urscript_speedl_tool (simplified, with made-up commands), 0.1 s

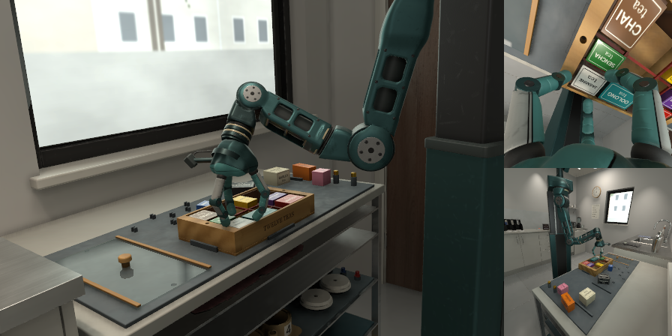R -48 303 888, 1 100 1, 62 -1 78, 60, tips 0 -38 152, 33 19 152, -33 19 152. Base. Camera 381, -1 22 97, 100 6 0

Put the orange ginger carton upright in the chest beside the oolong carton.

speedl(in_tool([0.033, 0.096, -0.026, 0.01, -0.02, 0.33]), a=5)
rq_move(153)
set_thumb([0.000, -0.011, 0.000])
set_index([0.000, 0.000, 0.000])
set_middle([0.000, 0.000, 0.000])
set_base([0.000, 0.000, 0.00])
